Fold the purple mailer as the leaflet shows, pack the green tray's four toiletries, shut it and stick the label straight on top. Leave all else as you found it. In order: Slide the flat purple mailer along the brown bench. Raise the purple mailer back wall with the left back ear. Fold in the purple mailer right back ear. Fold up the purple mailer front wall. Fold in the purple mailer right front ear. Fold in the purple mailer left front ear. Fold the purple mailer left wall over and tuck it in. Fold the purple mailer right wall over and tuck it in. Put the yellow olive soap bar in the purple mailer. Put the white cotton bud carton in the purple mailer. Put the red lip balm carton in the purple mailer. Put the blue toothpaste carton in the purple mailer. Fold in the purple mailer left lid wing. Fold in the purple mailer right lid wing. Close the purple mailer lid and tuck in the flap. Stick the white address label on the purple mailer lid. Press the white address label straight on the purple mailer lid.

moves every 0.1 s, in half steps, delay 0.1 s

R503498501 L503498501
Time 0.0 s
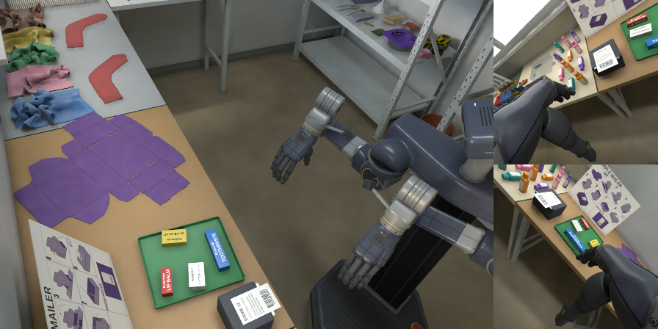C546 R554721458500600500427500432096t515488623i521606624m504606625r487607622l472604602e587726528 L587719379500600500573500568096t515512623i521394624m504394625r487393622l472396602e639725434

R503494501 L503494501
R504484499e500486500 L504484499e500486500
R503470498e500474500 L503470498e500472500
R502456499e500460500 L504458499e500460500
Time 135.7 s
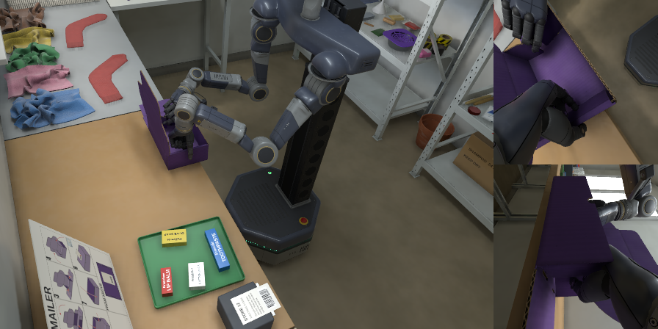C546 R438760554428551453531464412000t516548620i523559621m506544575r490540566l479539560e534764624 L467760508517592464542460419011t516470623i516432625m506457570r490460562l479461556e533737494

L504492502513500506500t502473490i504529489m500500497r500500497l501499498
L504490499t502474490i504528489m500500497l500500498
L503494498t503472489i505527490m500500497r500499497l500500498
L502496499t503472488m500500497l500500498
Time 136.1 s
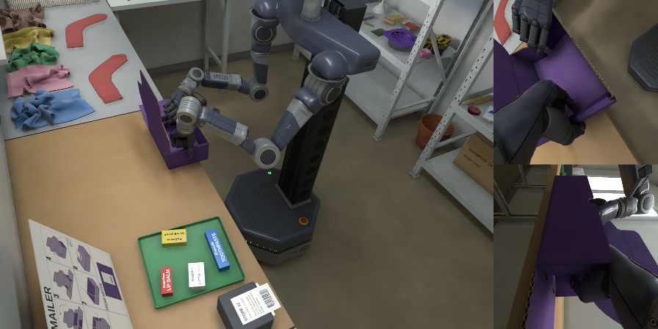C546 R438760554428550453532464412000t516548620i523559621m506544575r490540566l479539560e534764624 L468759508515594469543466417002t516466623i516441623m507457566r490459559l479460553e534738494

L502496499t502472488r500499498l500499498
L500496500500502500500t502472488i503517493m500499498r499499498
L502496499
hold
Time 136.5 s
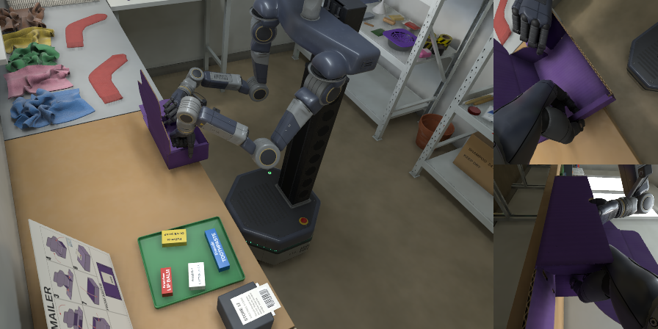C546 R438760554428550453532463412000t516548620i523559621m506544575r490540566l479539560e534764624 L468758507514594469543466416000t516463623i516444623m507456563r490458557l478459552e534738493

Lt503474488i504520491m500499499r500498499l500499499
hold
hold
L502496499514500507500
L502494496530500514500
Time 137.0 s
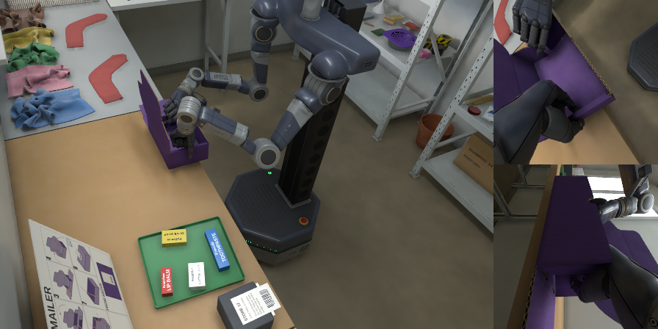C546 R438760554428550453532463412000t516548620i523559621m506544575r490540566l479539560e534764624 L468758507512596473543471415000t516463623i516444623m507454562r490457556l478458551e536738493

L504492495538500518500
L503492493542498520500
L503492493542498520500
L503492493537500516500t503472486i503517491
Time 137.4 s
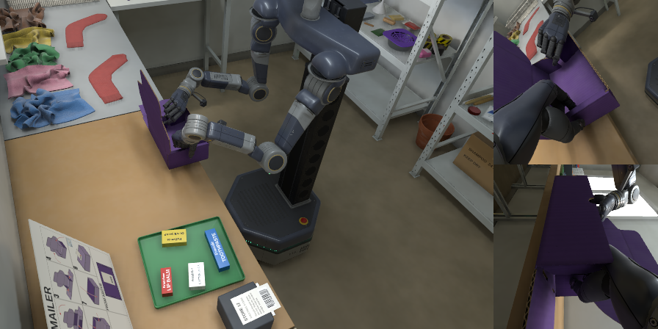C546 R438760554428551453532463412000t516548620i523559621m506544575r490540566l479539560e534764624 L468757507498600503546503411000t516464623i517446623m507453562r490457556l478458551e542744494

L502494496523500509500
hold
L503500501503500501500
hold
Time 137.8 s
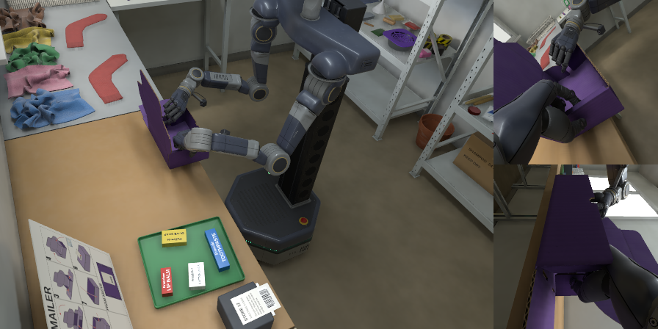C546 R438760554428551453532463412000t516548620i523559621m506544575r490540566l479539560e534764624 L468757507493599512545514412000t519465623i527446623m507454562r490457556l478458551e544745494

Lt501471485i493517491
hold
L500504500
L500508500t503472486
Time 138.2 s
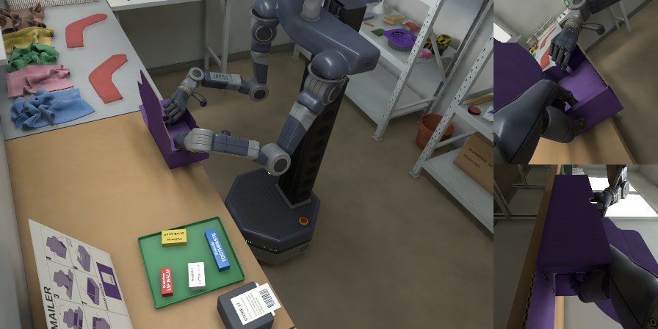C546 R438760554428551453532463412000t516548620i523559621m506544575r490540566l479539560e534764624 L468757507494599512545514412000t518464623i521445623m507453562r490457556l478458551e544745494

L501512502
L499514503
L499516503
L499520503
